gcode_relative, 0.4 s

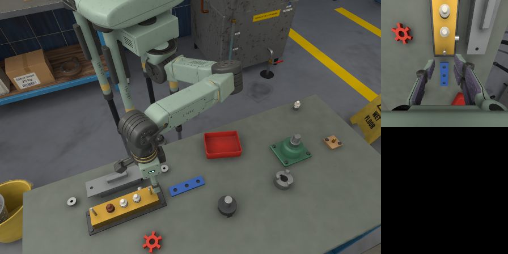R 597 -346 977, 0 1 -100, -93 36 1, 44. Base. Camera 958 -509 1670, -48 43 -77, 68 73 -2

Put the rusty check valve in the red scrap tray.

G91 G1 X-37.0 Y-95.8 Z-1.9
